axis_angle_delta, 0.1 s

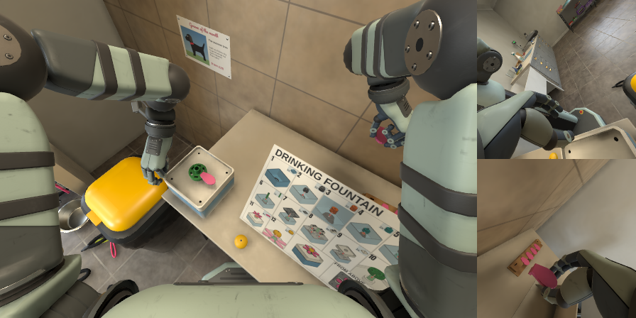R 431 -345 316, 0 0 -100, -66 -76 0, 24, tips 12 21 104, 19 59 105, 6 57 105, -8 36 47. L 389 200 230, 0 0 -100, 96 -27 0, 34, tips 12 -16 105, 20 -63 105, 6 -63 105, -9 -34 55. Base. Head 0 57. Camera 126 -4 701, 54 0 -84, 0 -100 0

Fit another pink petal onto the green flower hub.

right position: 0.0 0.0 0.0; rotation: -0.97 -0.23 0.12 0.1; gripper: 0.9; thumb: 0.1 0.9 -0.2; index: -0.1 -0.6 -0.1; middle: 0.0 -0.4 -0.1; ring: 0.0 0.0 0.0
left position: 0.0 0.0 0.0; rotation: -0.74 -0.60 -0.32 0.1; thumb: 0.0 0.0 0.0; index: 0.0 0.0 0.0; middle: 0.0 0.1 0.0; ring: 0.0 0.0 0.0
base: -0.2 4.5 6.2
head: -0.1 0.0
